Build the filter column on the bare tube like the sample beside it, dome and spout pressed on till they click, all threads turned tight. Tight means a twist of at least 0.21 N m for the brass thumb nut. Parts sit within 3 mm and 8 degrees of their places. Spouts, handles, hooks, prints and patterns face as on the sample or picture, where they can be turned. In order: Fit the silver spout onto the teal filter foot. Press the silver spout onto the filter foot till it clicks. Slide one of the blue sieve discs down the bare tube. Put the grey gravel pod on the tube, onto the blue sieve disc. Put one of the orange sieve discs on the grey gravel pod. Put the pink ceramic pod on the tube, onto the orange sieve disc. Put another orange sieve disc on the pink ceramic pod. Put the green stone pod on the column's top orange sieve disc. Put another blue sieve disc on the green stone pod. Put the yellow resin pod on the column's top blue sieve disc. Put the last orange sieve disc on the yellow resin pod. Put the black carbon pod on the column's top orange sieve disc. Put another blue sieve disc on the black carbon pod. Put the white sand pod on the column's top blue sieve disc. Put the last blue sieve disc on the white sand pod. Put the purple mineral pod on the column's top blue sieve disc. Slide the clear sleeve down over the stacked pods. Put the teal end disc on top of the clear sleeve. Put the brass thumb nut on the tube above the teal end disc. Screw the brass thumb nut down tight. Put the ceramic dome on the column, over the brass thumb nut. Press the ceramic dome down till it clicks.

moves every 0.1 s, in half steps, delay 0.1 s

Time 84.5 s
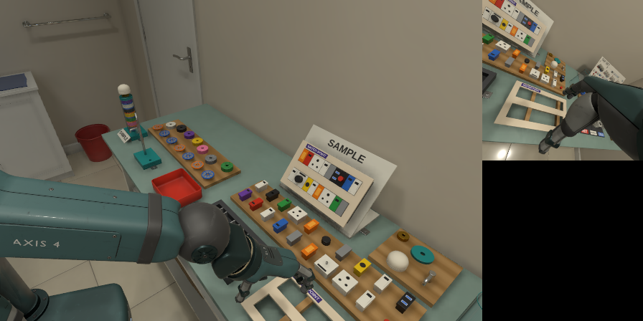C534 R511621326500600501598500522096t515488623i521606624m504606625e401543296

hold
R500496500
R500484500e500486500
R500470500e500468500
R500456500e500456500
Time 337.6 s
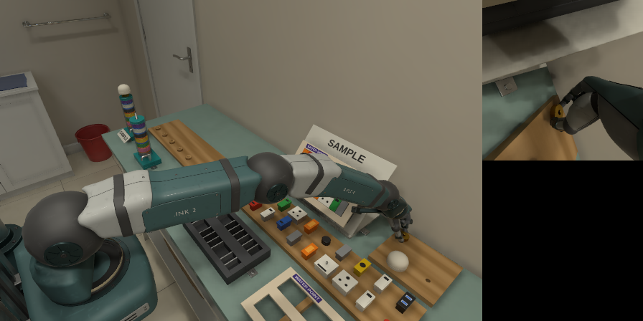C534 R619669396532591472566500575014t516527624i515568625m507544570e510583359

R500498500m500500497
R500492500
R499482497m500500497
R492458488
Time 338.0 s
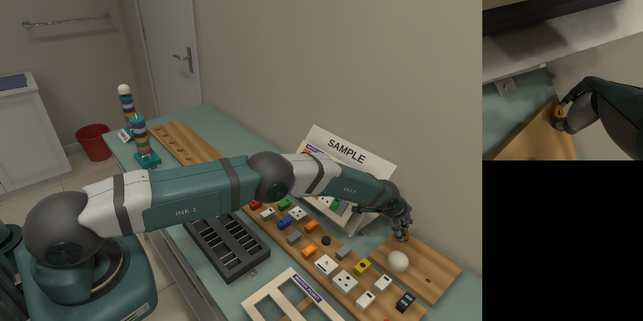C534 R619668396532591472566500575014t516526624i515568625m507544567e510583359

R479434475500502500500
R457418473m500501498
R434418475
R417424488500498500500
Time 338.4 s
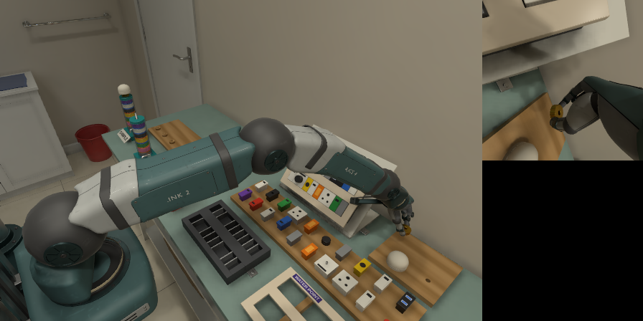C534 R612655392532590472566500575014t516526624i515568625m507544564e508564358

R409432498499496502500
R403440509499492502500
R400448516499492502500
R397454523499490502500
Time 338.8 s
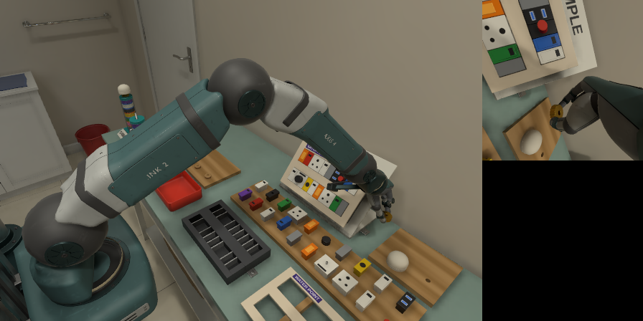C534 R593641392534590473563499577015t516526624i515568625m507545563e498539356

R395458529499488502500
R396464534499486502500
R396466538499486502500
R395470540499486502500
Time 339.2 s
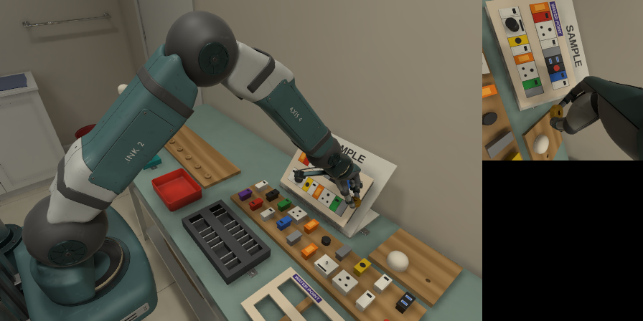C534 R569632399536590476555500583015t516526624i515568625m507545563e481521357

R394472544499484502500
R395474546499482502500
R396476549499482502500
R396478551500480500500
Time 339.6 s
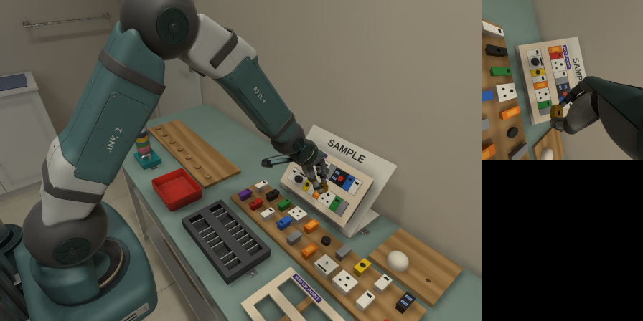C534 R551627407538590480546500589015t516526624i515568625m507545563e472514357

R395480553500480500500
R395482553499478502500
R396484555499478502500
R395484557499476502500
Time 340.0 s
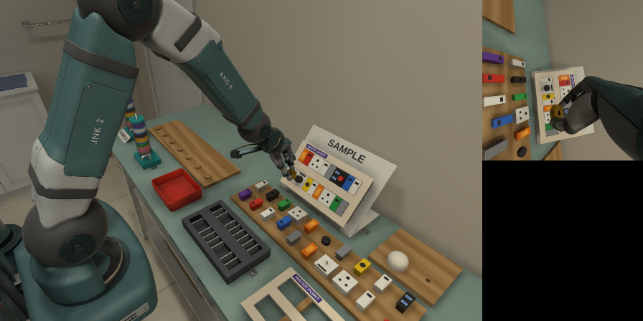C534 R530623417541590486532500595015t516526624i515568625m507545563e460508357

R397486558500476500500
R397486560500476500500
R397488560501474503500
R396488561499474502500
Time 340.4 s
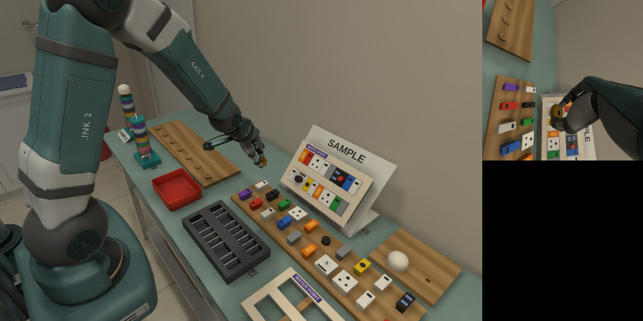C534 R510620428543590493515500599015t516526624i515568625m507545563e451505357

R396490561500474500500
R396490561500474500500
R395490563499474502500
R397490564499474502500
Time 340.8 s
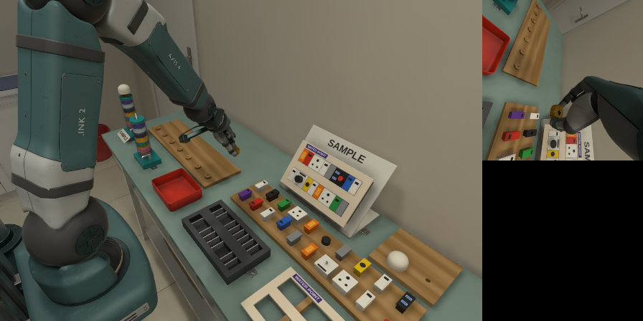C534 R490618440543590501496500600015t516526624i515568625m507545563e444504358

R397492564502474501500t499509498
R396494566502474501500
R396494566500474500500
R398494567499476502500
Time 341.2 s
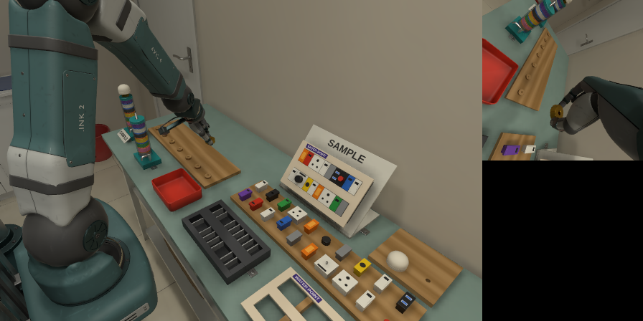C534 R467616455542590510476501597014t514526624i515568625m507545563e438505362

R398494567501478503500
R398494567502478501500
R400494567502478501500
R400496567500478500500
